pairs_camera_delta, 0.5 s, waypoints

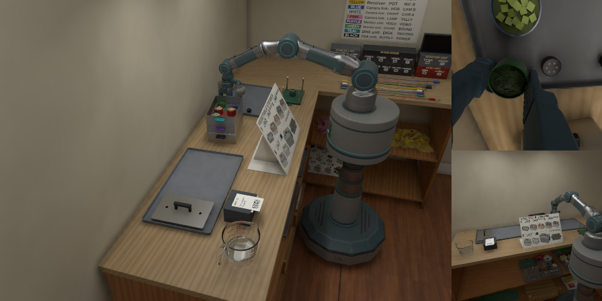R 17 -269 2256, 4 82 58, 74 36 -56, 47. Base. Camera 1116, -3 -82 -58

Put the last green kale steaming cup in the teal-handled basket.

position x=-3 y=-82 z=-102 rotation rx=+0.2 ry=+2.2 rz=+1.9 grip=-6 | base forward=+0 left=+0 turn_left=+0.0
